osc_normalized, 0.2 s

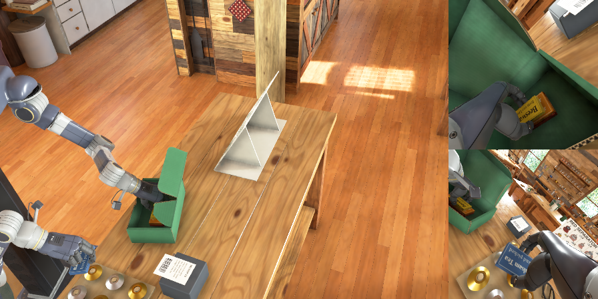R 450 -255 172, 14 3 -99, 97 17 15, 51, tips 15 9 125, 24 74 125, 6 75 125, -10 43 56, -22 42 51. L 562 63 45, 0 18 -98, -99 -11 -2, 35, tips 15 -18 124, 24 -69 125, 7 -69 126, -10 -43 56, -22 -42 51. Base. Camera 1087 -815 1169, -20 72 -66, 98 19 -9

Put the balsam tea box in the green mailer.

[0.000, 0.000, 0.000, 0.000, 0.000, 0.000, 0.25, 0.000, 0.000, 0.000, 0.000, 0.000, 0.000, 0.000, 0.000, 0.000, 0.000, 0.000, 0.000, 0.000, 0.000, 0.000, 0.003, -0.004, 0.003, 0.000, 0.000, 0.000, 0.16, -0.009, 0.071, 0.007, 0.000, -0.044, 0.006, 0.001, -0.040, 0.007, 0.000, 0.000, 0.000, 0.000, 0.000, 0.000, 0.000, 0.000, 0.000]
